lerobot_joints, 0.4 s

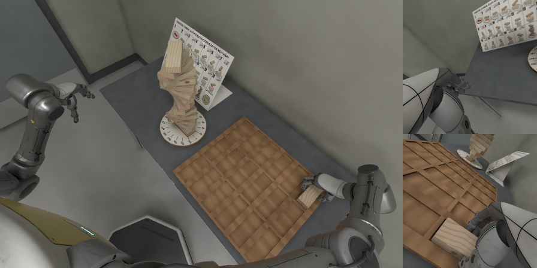R joints 35 60 -40 38 118 -71 -97, 554 -619 749, -1 0 -100, 47 88 0, 46, tips 13 19 134, 26 81 136, 7 81 135, -11 43 71. L joints 6 23 -6 140 8 -109 33, 476 335 949, -1 0 -100, -97 -26 1, 104, tips 9 10 133, 25 -112 135, 6 -113 135, -11 -113 131. Torso joints 767. Base. Camera 175 -276 1587, 48 19 -86, 37 -93 1
{"right_j1.pos": 34.8, "right_j2.pos": 59.5, "right_j3.pos": -39.9, "right_j4.pos": 38.5, "right_j5.pos": 117.7, "right_j6.pos": -70.8, "right_j7.pos": -97.0, "right_grip.pos": 44, "right_thumb_x.pos": 13.4, "right_thumb_y.pos": 19.2, "right_thumb_z.pos": 134.2, "right_index_x.pos": 25.9, "right_index_y.pos": 81.2, "right_index_z.pos": 135.5, "right_middle_x.pos": 7.1, "right_middle_y.pos": 81.4, "right_middle_z.pos": 135.3, "right_ring_x.pos": -10.7, "right_ring_y.pos": 43.4, "right_ring_z.pos": 70.6, "left_j1.pos": 5.8, "left_j2.pos": 23.2, "left_j3.pos": -6.0, "left_j4.pos": 140.2, "left_j5.pos": 7.8, "left_j6.pos": -109.2, "left_j7.pos": 33.0, "left_grip.pos": 100, "left_thumb_x.pos": 8.8, "left_thumb_y.pos": 9.9, "left_thumb_z.pos": 133.1, "left_index_x.pos": 24.9, "left_index_y.pos": -112.5, "left_index_z.pos": 134.8, "left_middle_x.pos": 6.5, "left_middle_y.pos": -112.6, "left_middle_z.pos": 135.3, "left_ring_x.pos": -11.4, "left_ring_y.pos": -113.3, "left_ring_z.pos": 131.3, "t1.pos": 767.4, "forward.pos": 0.0, "left.pos": 0.0, "turn_left.pos": 0.0}

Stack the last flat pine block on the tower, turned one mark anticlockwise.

{"right_j1.pos": 33.9, "right_j2.pos": 69.6, "right_j3.pos": -43.5, "right_j4.pos": 57.8, "right_j5.pos": 121.5, "right_j6.pos": -68.0, "right_j7.pos": -88.0, "right_grip.pos": 29, "right_thumb_x.pos": 15.6, "right_thumb_y.pos": 45.3, "right_thumb_z.pos": 127.9, "right_index_x.pos": 24.5, "right_index_y.pos": 66.0, "right_index_z.pos": 132.4, "right_middle_x.pos": 6.7, "right_middle_y.pos": 66.0, "right_middle_z.pos": 131.2, "right_ring_x.pos": -10.7, "right_ring_y.pos": 43.4, "right_ring_z.pos": 66.0, "left_j1.pos": 5.7, "left_j2.pos": 23.2, "left_j3.pos": -5.9, "left_j4.pos": 140.1, "left_j5.pos": 7.9, "left_j6.pos": -109.0, "left_j7.pos": 32.9, "left_grip.pos": 100, "left_thumb_x.pos": 8.8, "left_thumb_y.pos": 9.9, "left_thumb_z.pos": 133.1, "left_index_x.pos": 24.9, "left_index_y.pos": -112.5, "left_index_z.pos": 134.8, "left_middle_x.pos": 6.5, "left_middle_y.pos": -112.6, "left_middle_z.pos": 135.3, "left_ring_x.pos": -11.4, "left_ring_y.pos": -113.3, "left_ring_z.pos": 131.3, "t1.pos": 767.8, "forward.pos": -0.1, "left.pos": 0.0, "turn_left.pos": 0.0}
